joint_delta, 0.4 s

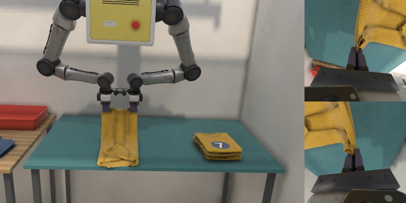R joints 30 27 -109 119 12 -87 12, 153 -64 169, 15 1 -99, 99 7 15, 5. L joints 26 31 -107 121 9 -88 18, 139 89 169, 14 1 -99, -99 -8 -14, 4. Torso joints 647. Base. Camera -1335 -83 668, 96 -6 -29, -4 -100 5

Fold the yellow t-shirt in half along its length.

R450495460552401421542496 L448485458545398418535496 B500500500
